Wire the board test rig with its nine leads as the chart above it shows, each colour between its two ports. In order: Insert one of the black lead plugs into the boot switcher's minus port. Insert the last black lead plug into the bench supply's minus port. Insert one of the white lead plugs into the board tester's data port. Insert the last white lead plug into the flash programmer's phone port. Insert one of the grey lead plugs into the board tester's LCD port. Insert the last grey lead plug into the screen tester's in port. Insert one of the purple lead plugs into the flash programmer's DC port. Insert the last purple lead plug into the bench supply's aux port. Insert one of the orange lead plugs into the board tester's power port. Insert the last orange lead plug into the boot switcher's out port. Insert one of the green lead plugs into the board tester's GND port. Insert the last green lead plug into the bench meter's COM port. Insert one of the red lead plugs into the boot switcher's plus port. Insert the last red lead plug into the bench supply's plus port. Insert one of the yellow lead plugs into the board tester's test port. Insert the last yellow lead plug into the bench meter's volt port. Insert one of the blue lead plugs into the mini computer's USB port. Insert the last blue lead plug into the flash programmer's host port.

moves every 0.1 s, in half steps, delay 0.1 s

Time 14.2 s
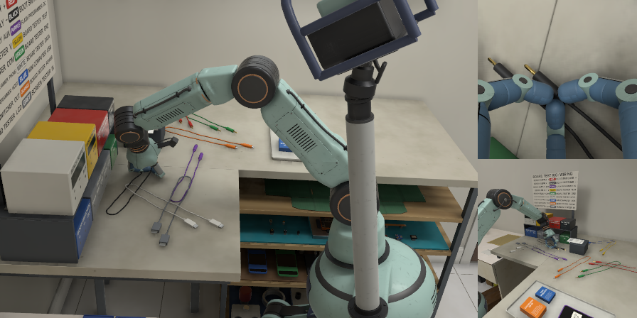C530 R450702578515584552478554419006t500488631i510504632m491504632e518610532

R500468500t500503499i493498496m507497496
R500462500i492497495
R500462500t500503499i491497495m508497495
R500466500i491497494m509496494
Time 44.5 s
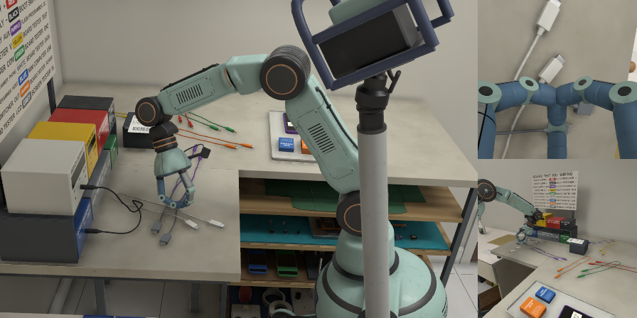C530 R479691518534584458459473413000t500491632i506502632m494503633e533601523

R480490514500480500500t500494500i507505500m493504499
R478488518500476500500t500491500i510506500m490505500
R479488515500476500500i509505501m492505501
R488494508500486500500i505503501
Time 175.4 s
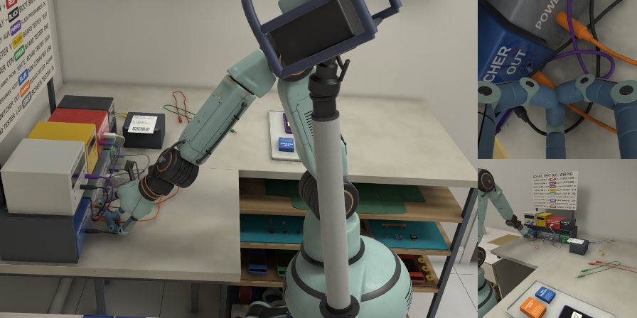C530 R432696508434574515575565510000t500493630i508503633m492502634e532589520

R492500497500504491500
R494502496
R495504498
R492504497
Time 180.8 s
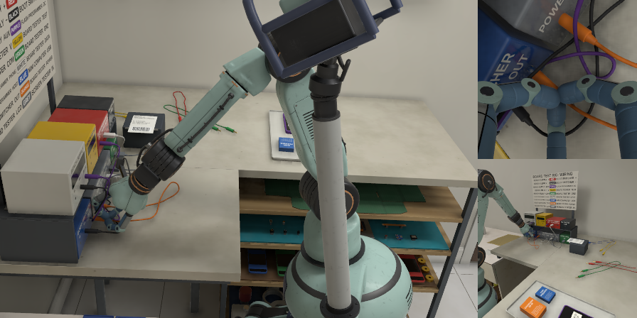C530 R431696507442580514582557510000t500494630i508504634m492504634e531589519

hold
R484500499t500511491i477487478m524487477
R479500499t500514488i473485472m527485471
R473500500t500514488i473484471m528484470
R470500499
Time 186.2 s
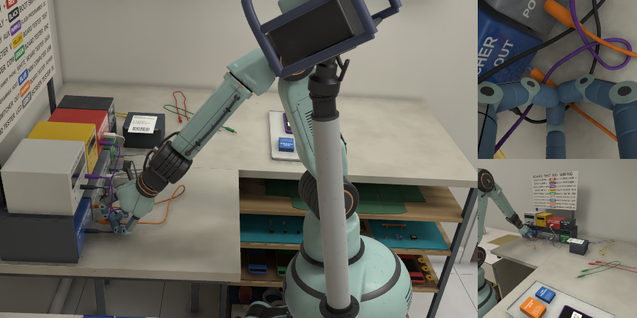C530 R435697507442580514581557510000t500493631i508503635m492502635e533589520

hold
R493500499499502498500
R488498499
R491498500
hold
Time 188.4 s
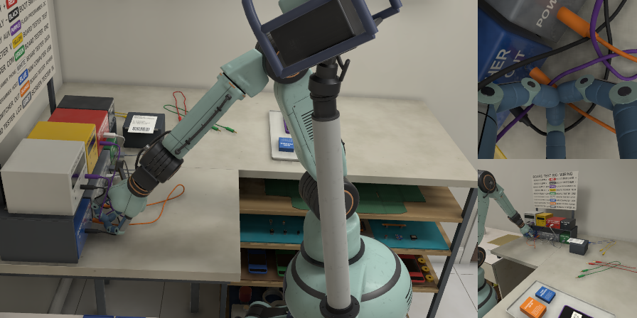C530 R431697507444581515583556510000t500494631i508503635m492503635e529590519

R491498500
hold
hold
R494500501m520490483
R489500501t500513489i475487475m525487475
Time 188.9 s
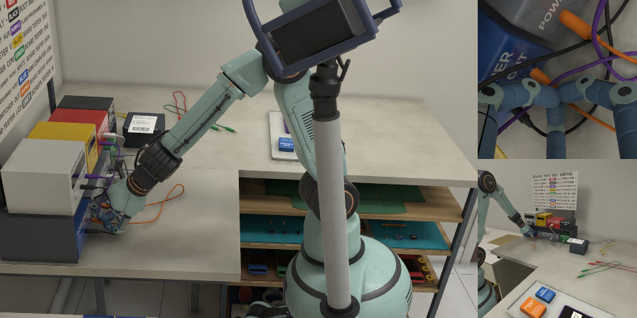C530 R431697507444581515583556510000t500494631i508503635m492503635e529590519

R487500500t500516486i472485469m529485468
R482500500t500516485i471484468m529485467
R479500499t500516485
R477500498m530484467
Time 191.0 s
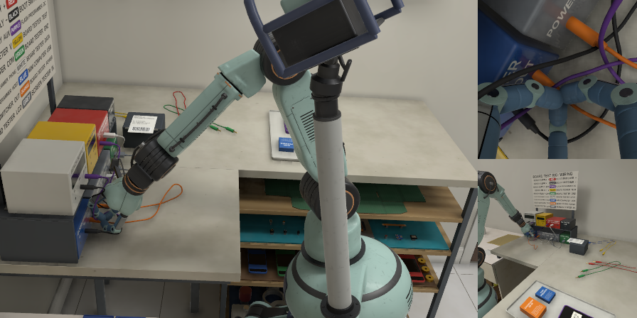C530 R429697507444581515583555509000t500497631i508506635m492506636e528591519

R490504498t500514486i472482469m528483469
R496504497t500507491i479486477m522486477
R497504499t500494499i496496491m505497490
R497504499t500485502i509504497m492505497
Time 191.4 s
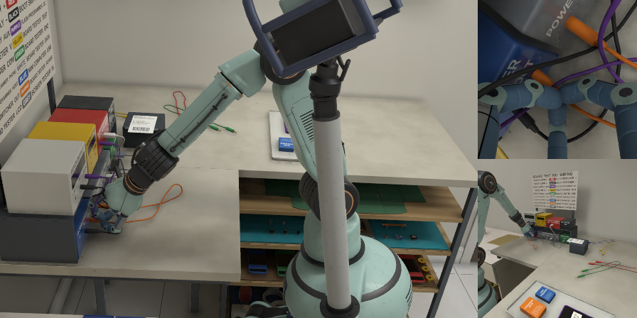C530 R429697507444581515583555510000t500495631i508505635m492504635e528590519

R499502498t500483503i511506499m489507498
R508500498t500483505i511508501m488508501
R527498500t500490502i506504501m490507501
R547496501497504499500t500493501i502501500
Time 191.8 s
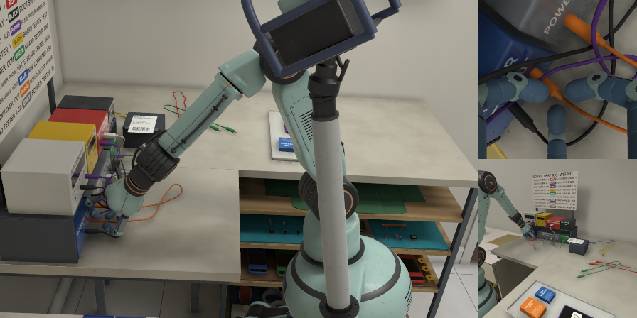C530 R430697507443581515582556510026t500478633i518510633m482510632e530590519

R572492509490516498500t500501500m496503500
R585488522482528496500t500503499i499500500m500500501
R577488546476544496500t500504499i499500500m503498500
R563490572472558498500m504497500
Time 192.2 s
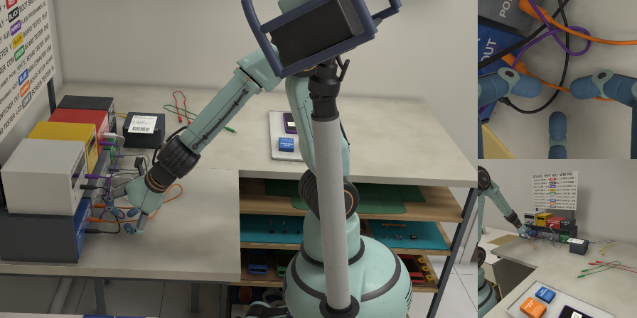C530 R446695510447583515583555491031t500477633i519511633m478513633e544585523

R549492580473564500500
R539494579474566502500
R535494574474568502500
R531492572475566504500
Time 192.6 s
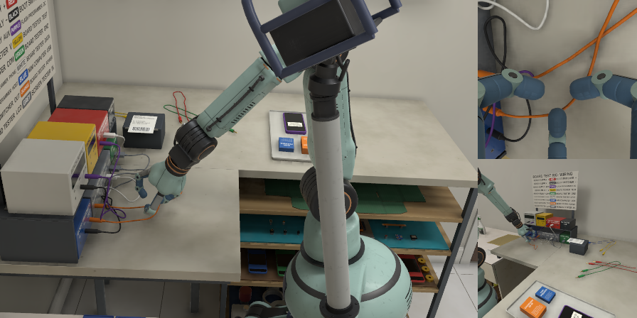C530 R457693527454586521566549443027t500479632i518511633m481511632e553583524

R530492570476566505500
R530492568476566505500
R529494566476566505500
R527494563479564506500
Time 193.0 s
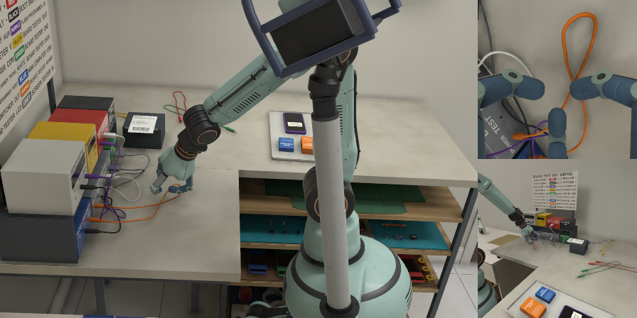C530 R464692543462589525526536410026t500479632i518511633m482510632e557583523

R527494563479564508500
R528492560479564511500
R528492560479564511500
R526494561480566510500
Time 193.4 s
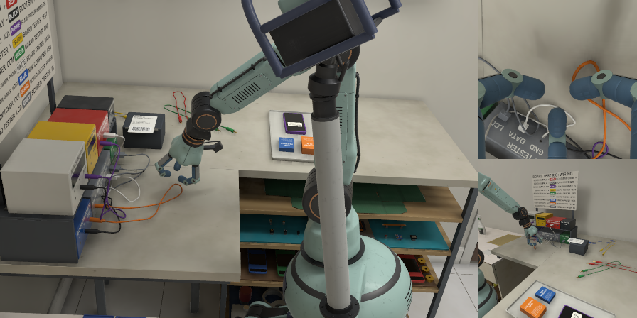C530 R470690556468591526477519405026t500479632i518511633m482510632e559582521

R525494559480566510500
R527494558481564512500
R527494558480564514500
R527494558480566514500
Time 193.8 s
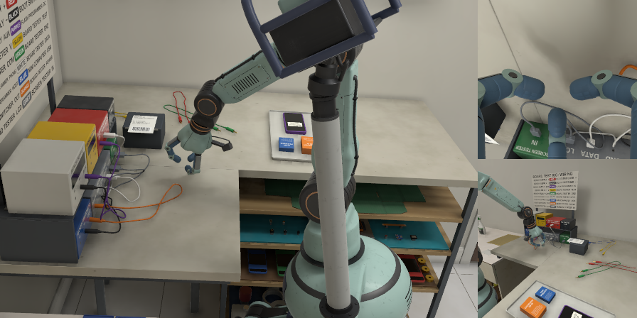C530 R476689570473593526433501426026t500479632i518511633m482510632e557583519

R528494560480566514500
R528494560483564515500
R527496558483564515500
R527496558482564518500
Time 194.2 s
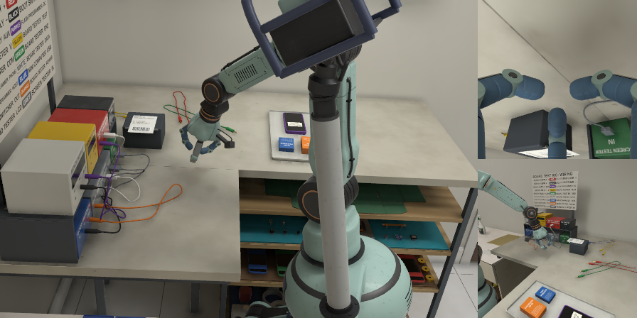C530 R482688582474594525407483468026t500479632i518511633m482510632e554583519

R527494563483564520500
R529494562483564520500
R530494564481564521500
R530494564483562520500
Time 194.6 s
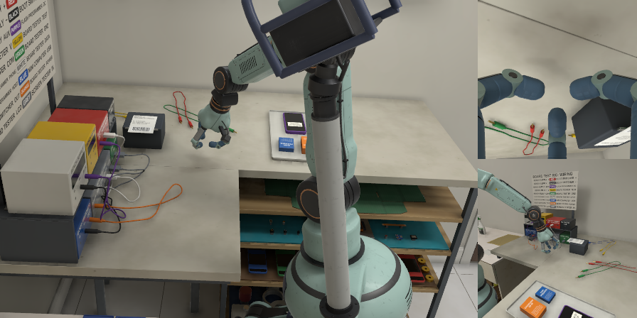C530 R489686596472593524408467520026t500479632i518511633m482510632e550584521

R530494564483562520500
R531494567483564524500
R532494569483562524500
R534494572484562526500
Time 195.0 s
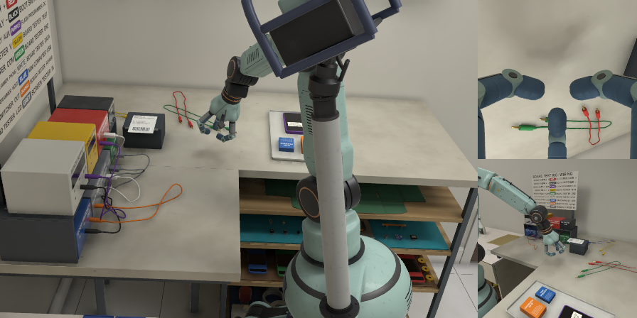C530 R495685611468591525435460564026t500479632i518511633m482510632e547585527

R536494576484562526500
R538492580487562527500
R538492581487560529500
R542494584486558530500
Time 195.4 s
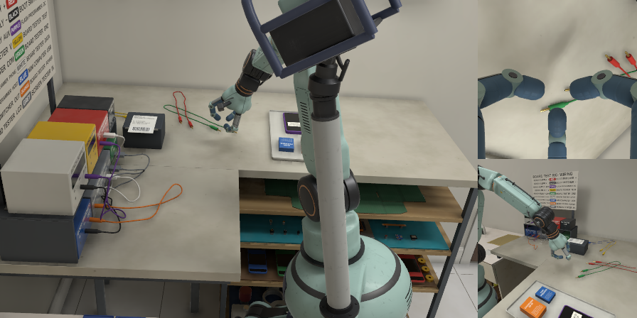C530 R503683628463588531481460590026t500479632i518511633m482510632e545587536

R538502577488550526500
R530510564490538521500
R516522537491524513500
R504530513494512505500
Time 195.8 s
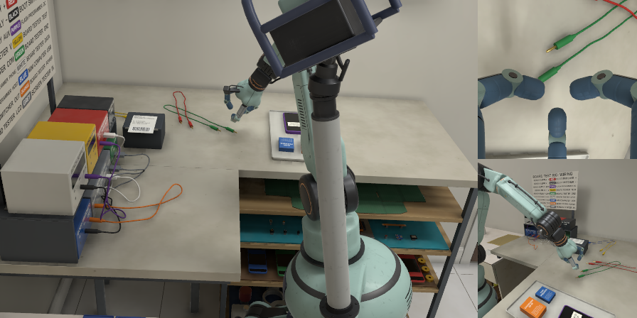C530 R511684644458584535519470593026t500479632i518511633m482510632e544589546

R500522500496506502500
hold
hold
R500500500
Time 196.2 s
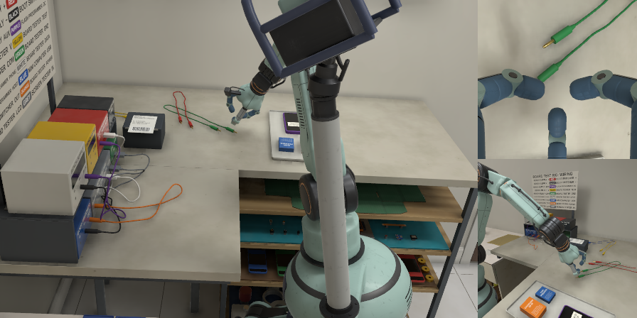C530 R511688644458584535523473593026t500479632i518511633m482510632e544590548

R498504501
R493518508
R485534514
R482544518
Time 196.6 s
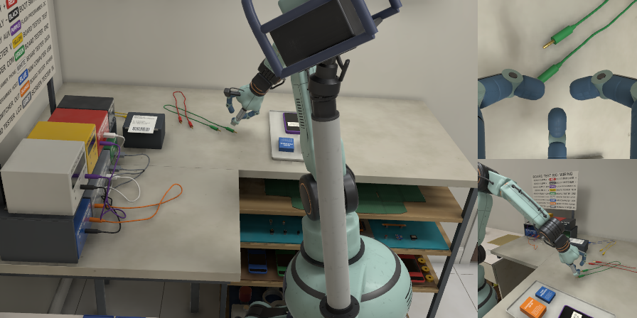C530 R510691645458584535523473593026t500479632i518511633m482510632e543591551

R486544516
R489534510
R494528505
R497524504
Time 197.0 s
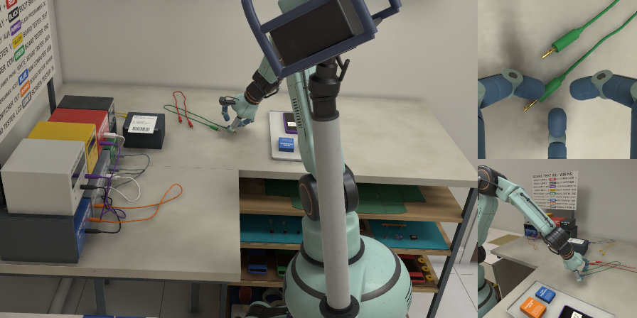C530 R507699648458584535523473593026t500479632i518511633m482510632e541595557

R497520504
R498512501
Rt500500501
hold
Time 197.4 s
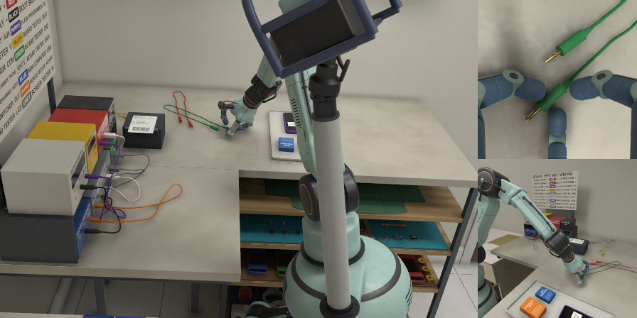C530 R506702648458584535523473593026t500480631i518511633m482511632e541595559

hold
Rt500504501i496497500m504497500
hold
Rt500504500i496497500
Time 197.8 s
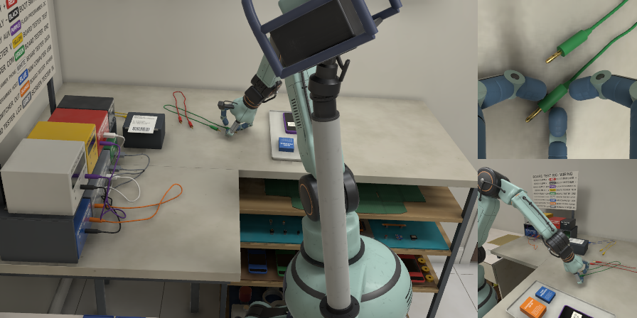C530 R506702648458584534523473594020t500482632i516509633m485509632e541596559

Rt500504500i495498500m504497500
Rt500504500i496498500
Ri495498500m504497500
Rt500504500i496497500m504497500
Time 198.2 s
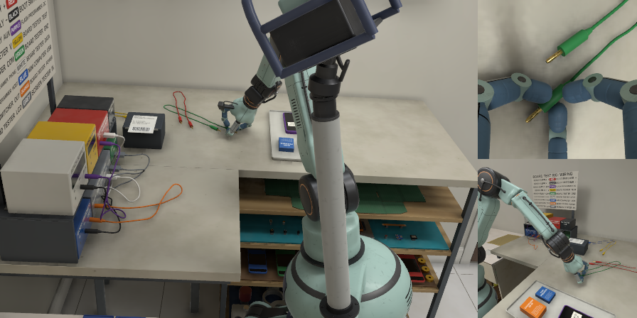C530 R506702648458584535523473593011t500486632i511507633m488507632e541596559

Rt500500499i499499499m501499500
Rt500502498i496497497m504497497
Ri496497496m504497496
Rt500503498
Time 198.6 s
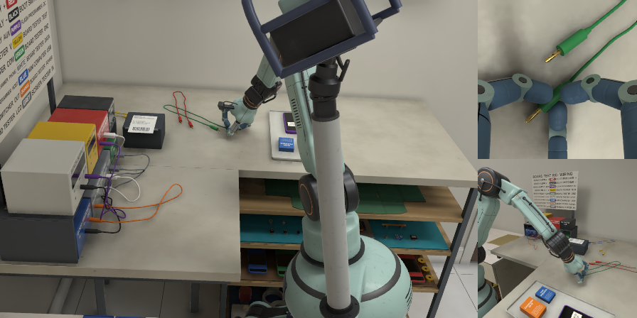C530 R506702648458584535523473593009t500487632i509505631m489507633e541596559

Ri497499499m504497496
Rt500504497m505496495
hold
Rt500505497i498499500m506494494
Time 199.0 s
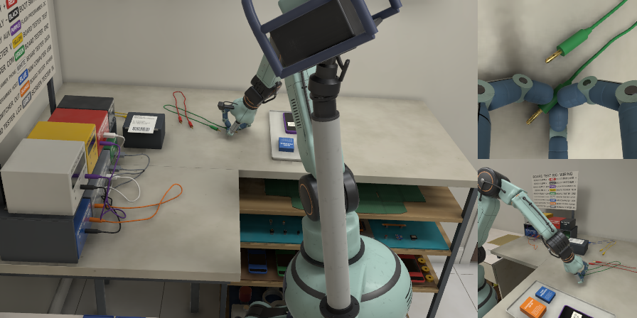C530 R506702648458584535523473593007t500487631i508504630m489507632e541596559

hold
Rt500506497i497498500m508493493
hold
hold
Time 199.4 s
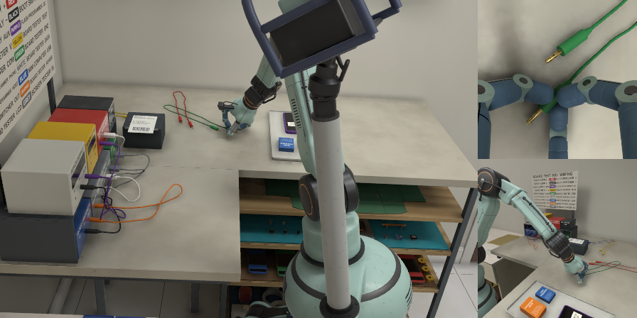C530 R506702648458584535523473593007t500487632i507504629m489507632e541596559

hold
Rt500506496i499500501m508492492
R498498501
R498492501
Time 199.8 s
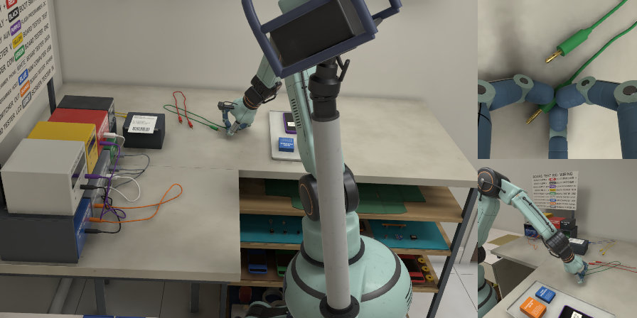C530 R506702648458584535523473593006t500488632i507504630m489507632e541596558

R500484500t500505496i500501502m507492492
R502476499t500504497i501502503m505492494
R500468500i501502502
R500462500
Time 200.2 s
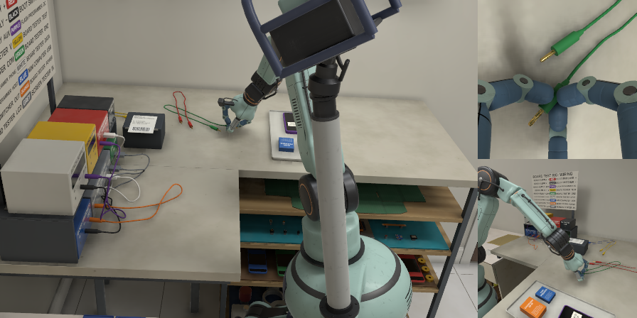C530 R506697648458584535523473593007t500487632i508505632m489507632e541594556

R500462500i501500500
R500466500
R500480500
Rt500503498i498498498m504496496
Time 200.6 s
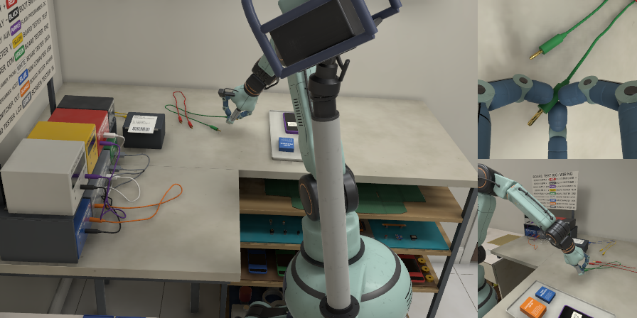C530 R506690648458584535523473593008t500487632i508505632m489507632e542592553

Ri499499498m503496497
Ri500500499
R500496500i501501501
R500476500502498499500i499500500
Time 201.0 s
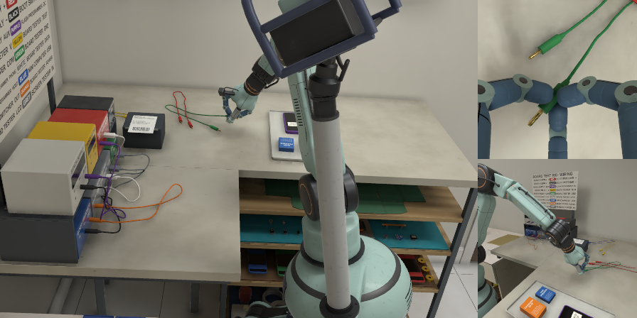C530 R506690648458584535523473593007t500487632i508504630m489507632e542592553

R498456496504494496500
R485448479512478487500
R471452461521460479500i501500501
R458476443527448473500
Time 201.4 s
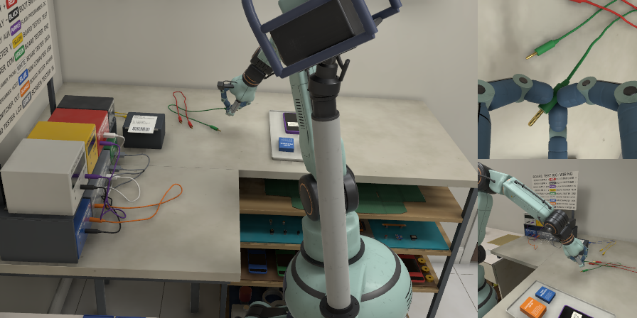C530 R503680644460584536505463593007t500487632i507504631m489507632e543589544

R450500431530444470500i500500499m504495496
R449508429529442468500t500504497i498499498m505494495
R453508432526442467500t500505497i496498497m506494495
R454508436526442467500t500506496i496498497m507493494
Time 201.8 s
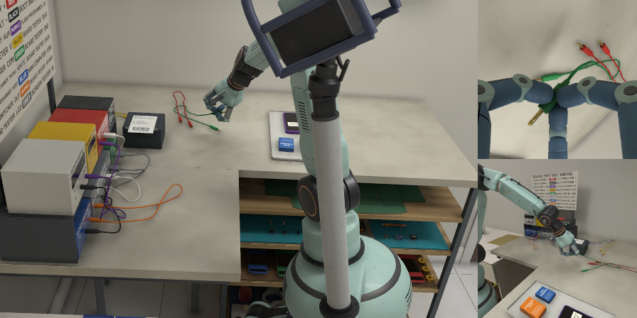C530 R492680629465585538456449574006t500487632i506504629m489507632e544586534

R455508437526440467500m507492493
R459508440524442468500t500506495i498499499
R460508442524442468500
R462508441523440466500
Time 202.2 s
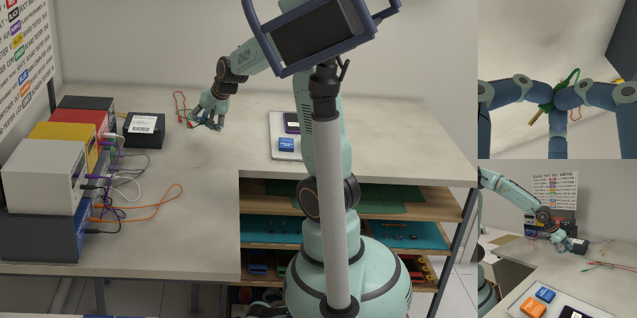C530 R483682616469586540418454534005t500487632i505503628m489507632e545585528

R468508440521442465500
R475508441521442465500
R479506439521440465500
R482506437521440465500i500500501
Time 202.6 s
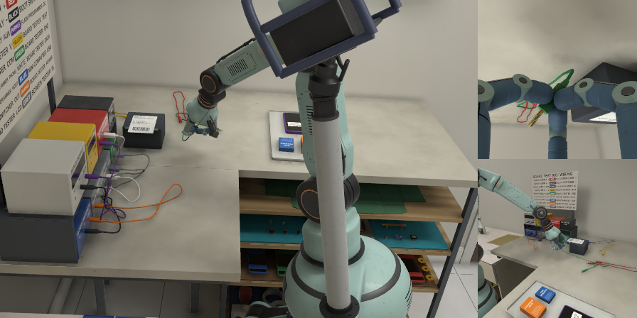C530 R477684602474587542404478486005t500487632i505503628m489507632e548584525

R487506437521440465500
R491506437518440464500
R495506436517440462500
R500506437517442462500
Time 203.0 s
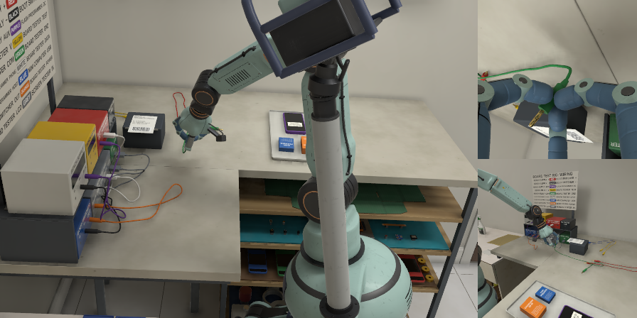C530 R475685588478587544419509442005t500487632i505503628m489507632e551584522

R505506439515442463500
R509506437514440462500
R512506438513442462500
R512506438513440462500i501500502
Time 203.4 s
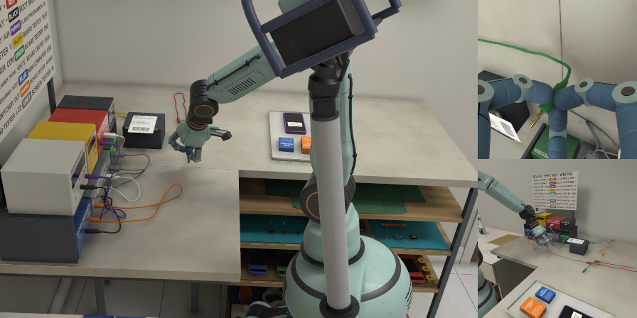C530 R477686575483587546458536416005t500487632i505503628m489507632e555583522

R512506438513440462500t500507495i501500501m507491492
R512504438512440461500
R512506438511442459500t500506496i502501502m506492493
R513506436509442460500i500500501m507491493
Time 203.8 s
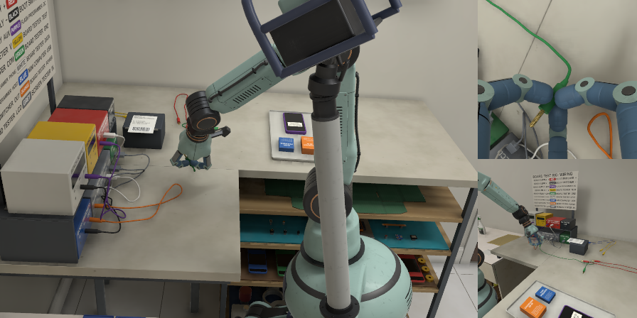C530 R479687561488587548511549414006t500487632i506503629m489507632e558583523

R513506436509440460500t500507495m507491492
R513506436509442460500i499499499
R513506433506442459500
R513506433506442459500
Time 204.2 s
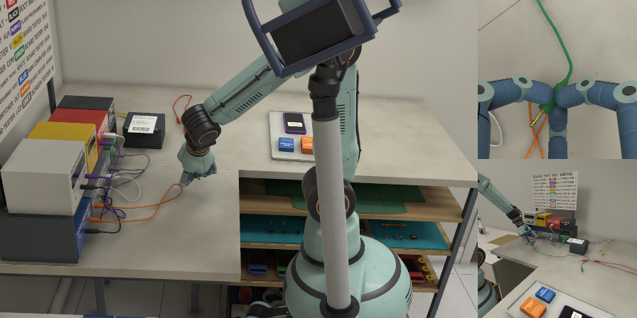C530 R482688546493586550562543434006t500487632i507503630m489507632e557583525

R514506430506442459500
R514506426504440458500
R513506427503442456500
R515506423503442456500
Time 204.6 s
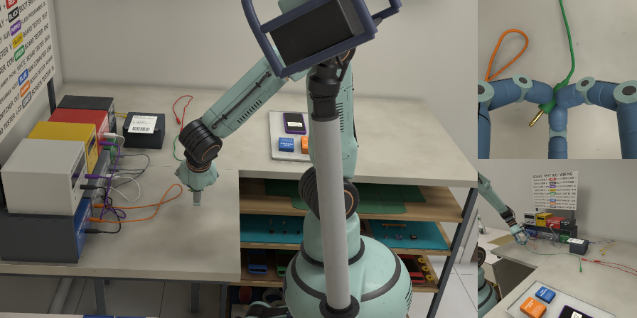C530 R486689531497585552594520472006t500487632i507503629m489507632e552584525

R515508419503442456500
R517508413501442457500
R517514413499446458500
R514534435499452462500
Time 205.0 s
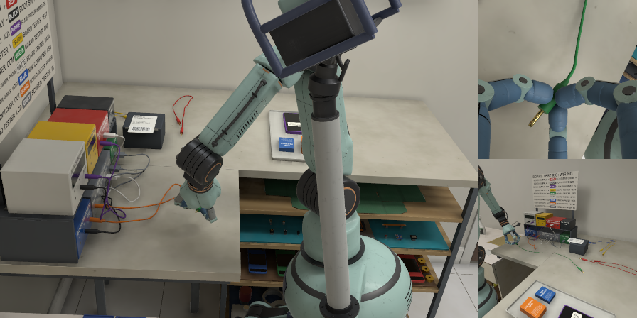C530 R490691512502584554598488516006t500487632i507503629m489507632e543585521

R506550459500462469500
R502552481499478480500
R500542496497490490500t500505496i500501501m505492494
R501524502t500505497i501501501m505493495
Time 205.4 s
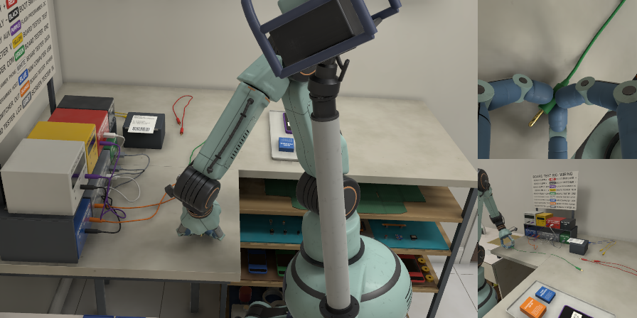C530 R490701507505584555590472535006t500487632i507503629m489507632e534588514

Ri501501502
R500502500i501500502m506493494
Rt500506496i500500502m507493494
Rt500505496i499500501m505494495
